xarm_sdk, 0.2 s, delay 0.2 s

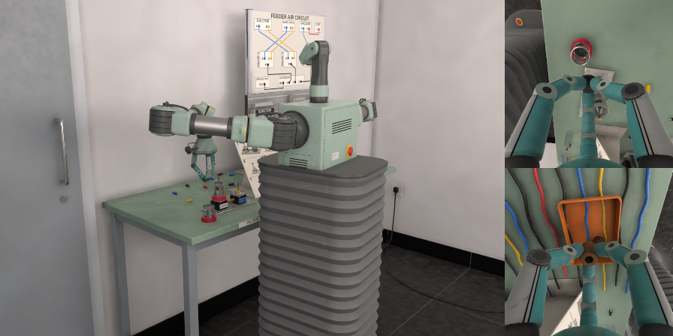R 325 -732 89, 0 0 -100, -73 68 0, 18, tips 0 -17 146, 14 8 146, -16 9 146. L 423 143 174, 0 0 -100, 86 50 0, 7, tips 0 10 145, 10 -6 146, -10 -7 146. Base. Camera -776 1480 632, 57 -79 -23, -81 -59 0
right.set_servo_cartesian([324.7, -732.3, 88.8, 180.0, 0.0, -132.9])
right.set_gripper_position(109)
right.move_thumb(0.0, -16.7, 146.1)
right.move_index(14.5, 8.3, 146.4)
right.move_middle(-15.6, 9.0, 146.0)
left.set_servo_cartesian([423.5, 143.4, 174.0, 179.9, 0.0, 120.2])
left.set_gripper_position(41)
left.move_thumb(0.0, 10.3, 145.3)
left.move_index(10.4, -6.3, 145.7)
left.move_middle(-10.0, -6.6, 145.8)
base.move(0.0, 0.0, 0.0)

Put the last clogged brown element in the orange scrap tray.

right.set_servo_cartesian([335.0, -743.0, 46.2, 180.2, 0.0, -157.2])
right.set_gripper_position(19)
right.move_thumb(0.0, -6.2, 141.1)
right.move_index(1.0, 0.8, 138.9)
right.move_middle(-3.1, 1.5, 139.5)
left.set_servo_cartesian([423.6, 143.2, 174.0, 179.9, 0.0, 120.2])
left.set_gripper_position(157)
left.move_thumb(0.0, -11.7, 131.3)
left.move_index(-23.6, 9.0, 117.7)
left.move_middle(24.8, 8.7, 117.8)
base.move(0.1, 0.0, 0.0)
